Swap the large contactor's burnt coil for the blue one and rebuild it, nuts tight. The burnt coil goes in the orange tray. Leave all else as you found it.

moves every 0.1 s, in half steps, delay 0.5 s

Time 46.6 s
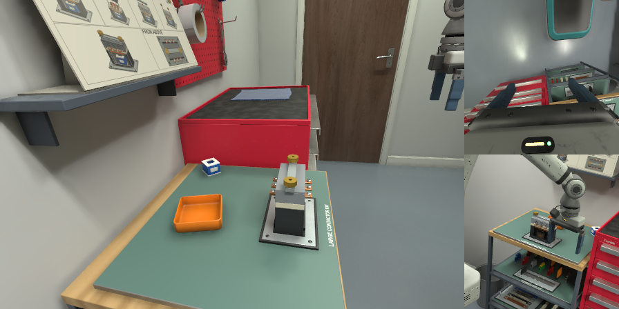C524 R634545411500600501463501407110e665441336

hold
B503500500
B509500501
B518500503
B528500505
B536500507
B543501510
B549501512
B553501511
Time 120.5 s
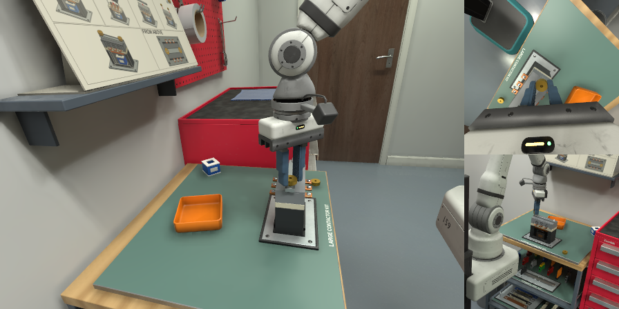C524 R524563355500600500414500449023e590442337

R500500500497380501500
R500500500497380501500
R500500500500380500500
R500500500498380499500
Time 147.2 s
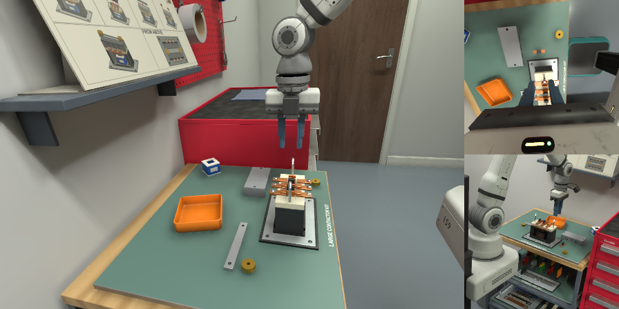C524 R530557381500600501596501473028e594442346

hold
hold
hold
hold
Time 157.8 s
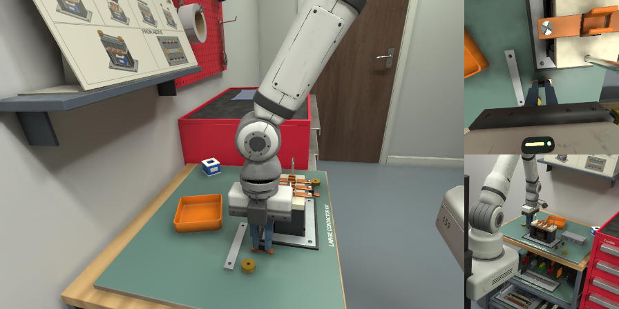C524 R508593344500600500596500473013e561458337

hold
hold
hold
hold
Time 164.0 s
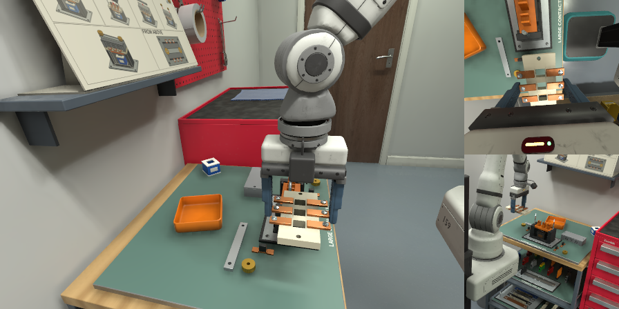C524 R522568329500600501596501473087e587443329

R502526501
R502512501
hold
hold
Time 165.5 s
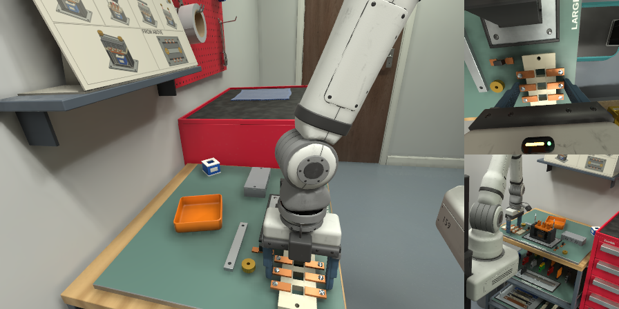C524 R521595326499600500596501473093e565455327

R500470500500500500460
R501440503500500500460
R502416508
R502394520500500500460
R505386535
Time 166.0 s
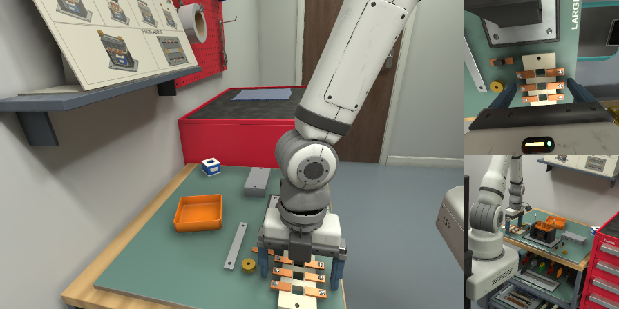C524 R521595326499600500596501473105e565455327

R506390557
R510404575
R513430598
R515458613
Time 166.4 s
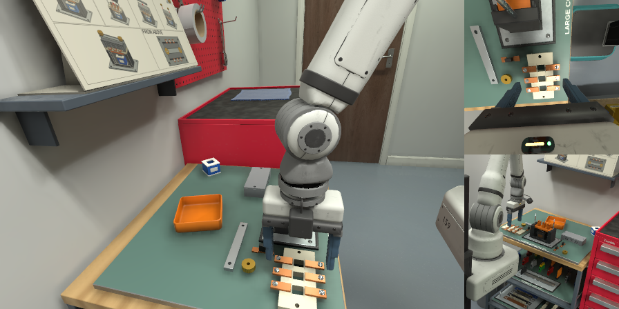C524 R522582327499600500596501473082e574449328

R516492620
R516518616
R513540593
R510550566
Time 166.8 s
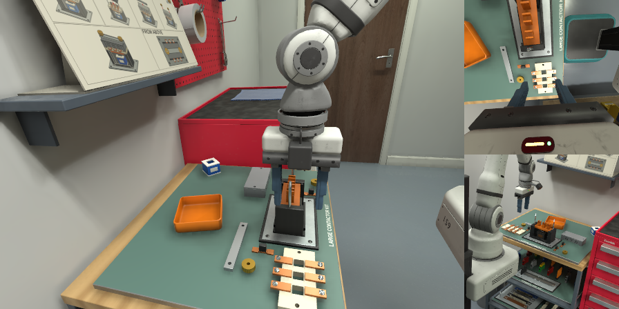C524 R523562339499600500596501473056e591442331

R505548535
R501536514
R499518502
hold
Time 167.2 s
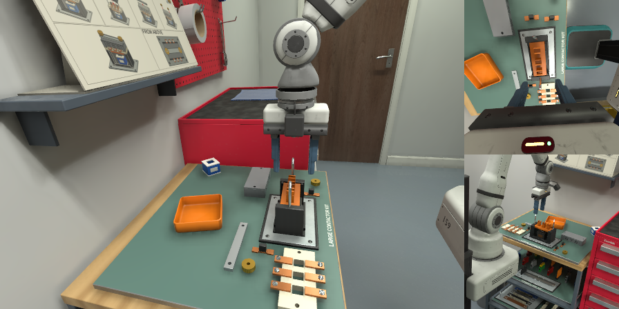C524 R526560362499600500596501473056e594441338

hold
hold
hold
R502514501
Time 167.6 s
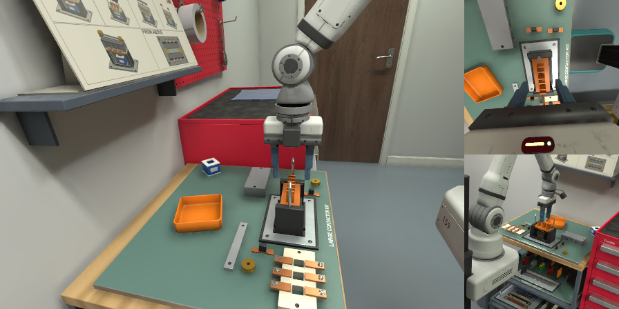C524 R527569369500600500596501473056e588444343

R502530501
R500550500
R500558500
R501552498
R500534500
R500516500
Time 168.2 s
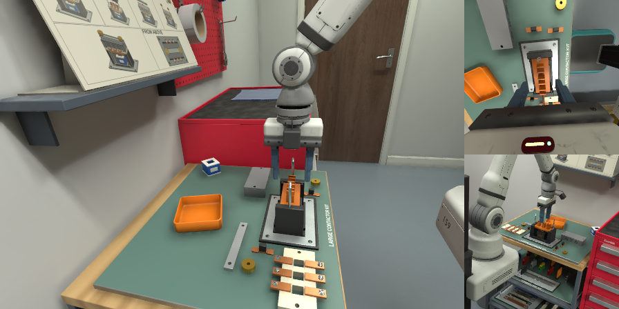C524 R527570369499600501596501473056e587444344

hold
hold
R500498500500500500476
hold
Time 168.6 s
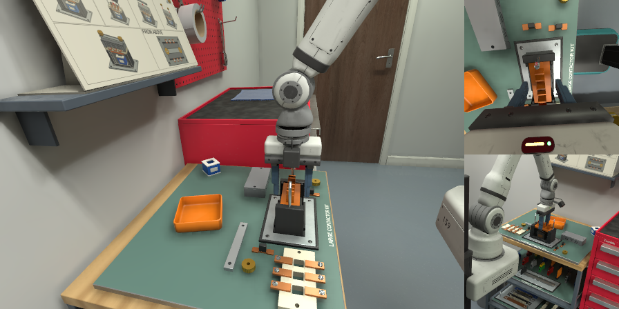C524 R527580369500600501596501473056e580448347

hold
hold
hold
hold
hold
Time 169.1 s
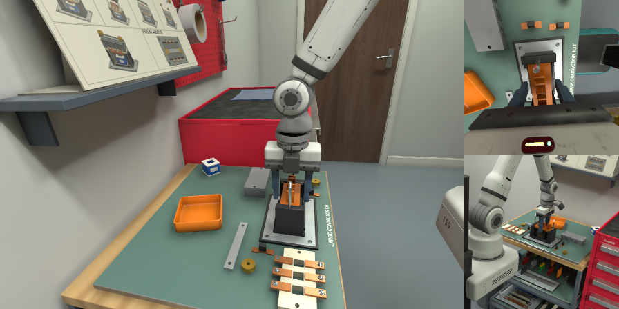C524 R527582369499600501596501473056e578449347

R501500498500500500491
hold
hold
hold
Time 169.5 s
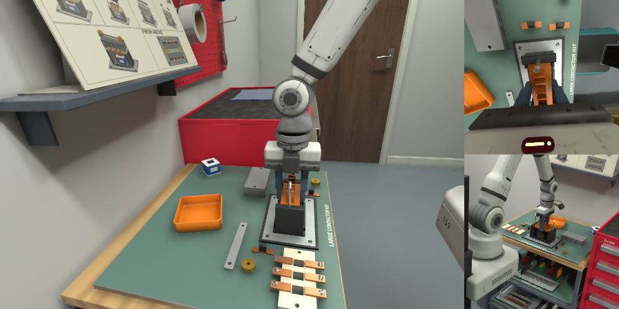C524 R527582369500600501596501473039e578449347

hold
R500486500
R500468500
R499434502
R500408500
R499384502
R496378502
R478390510
R454420519
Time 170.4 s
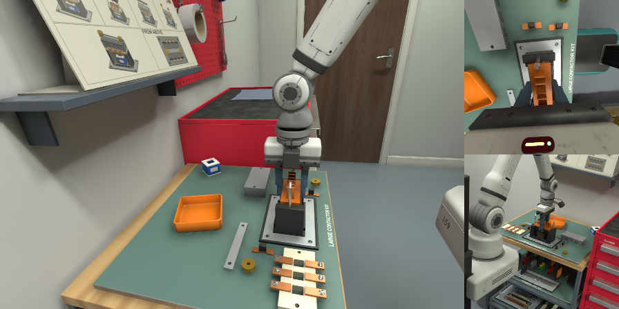C524 R527578368500600501596501473039e580448346

R426472531
R412522539
R415570538
R428598532
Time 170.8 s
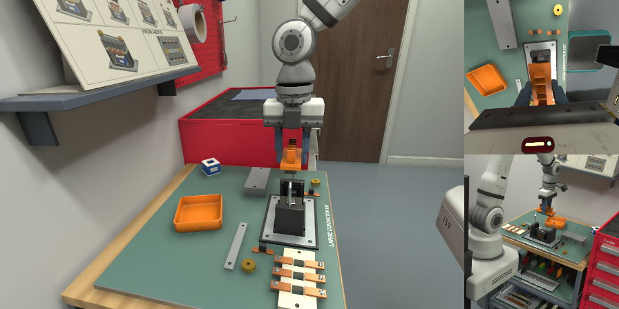C524 R527556369499600501596501473039e594442341

R449616524
R462620517
R477618512
R487608506
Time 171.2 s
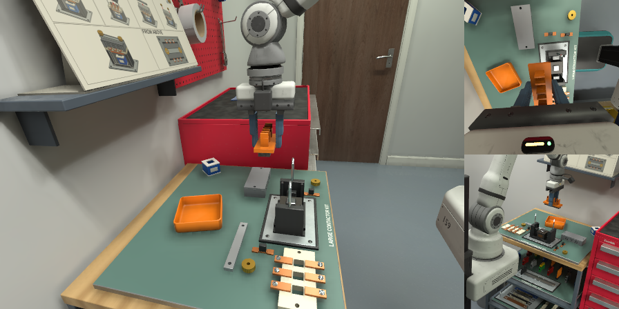C524 R513552375500600501596500473039e588444343

R496590502
R500572500
R500548500
R500528500
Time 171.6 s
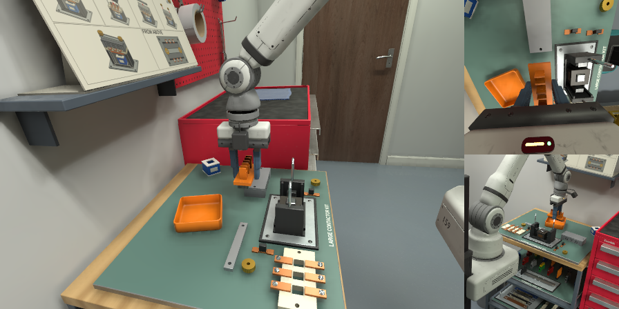C524 R502575380500600500596500473039e569455351

R500510500
hold
hold
R501502498500500500517
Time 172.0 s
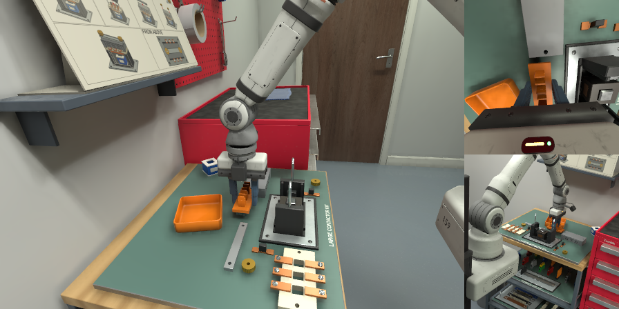C524 R501593380500600501596500473039e559464356

hold
hold
hold
hold
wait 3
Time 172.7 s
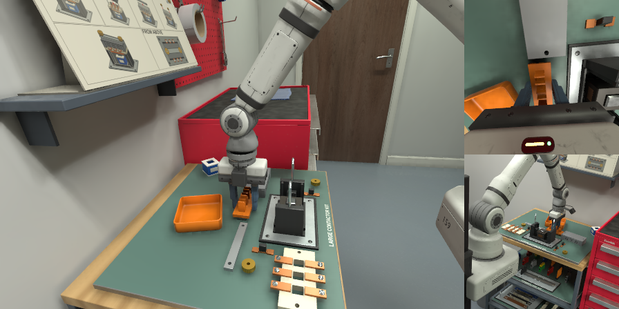C524 R501595380499600501596501473039e557466356

hold
hold
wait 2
R502488501500500500510
R502472501
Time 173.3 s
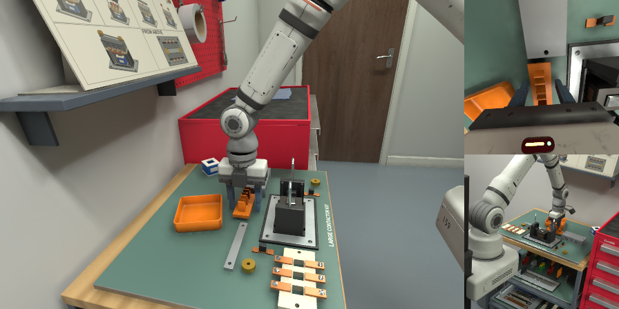C524 R501595380500600501596501473056e557466356

R503446499
R509428496
R531424486
R559436474
R585462462
R597488457
